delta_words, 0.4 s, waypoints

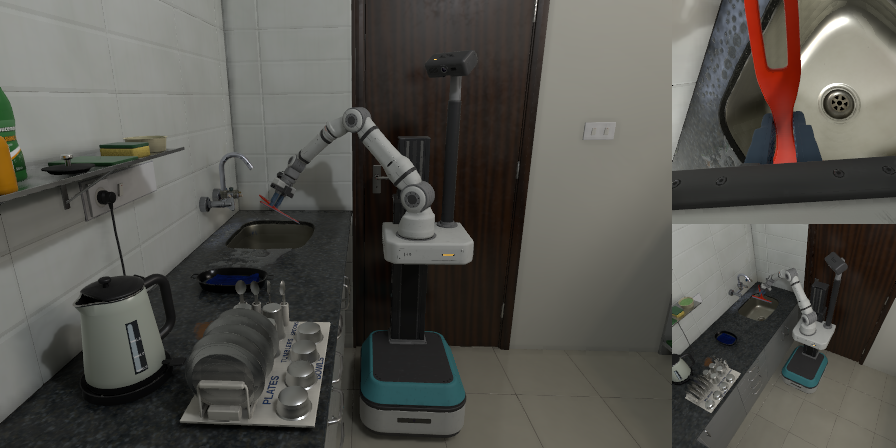R -297 472 1875, -50 82 -26, 61 55 57, 18. Base. Camera 1419, 0 29 96, 100 2 0

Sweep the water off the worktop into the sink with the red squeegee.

R right 20 down 20 near 120 tipnear 7 cw 4 tipright 18 close 9 B500500500
